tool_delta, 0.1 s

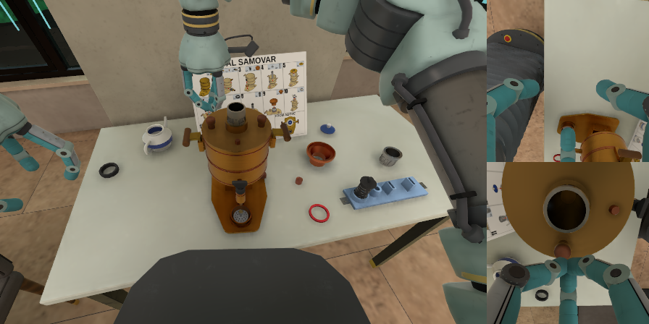R -73 273 420, -2 100 1, -34 0 -94, 0, tips 0 -7 144, 5 2 143, -5 4 144. L -311 262 203, 0 100 0, -73 0 68, 68, tips 0 42 146, 36 -21 146, -36 -21 147. Base. Camera 571, 0 74 67, 100 0 0

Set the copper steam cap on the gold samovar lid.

R528514477498496510508t500512492i485493489m515491488 L500499500500500500501t500500500i500500500m499500500 B500500500
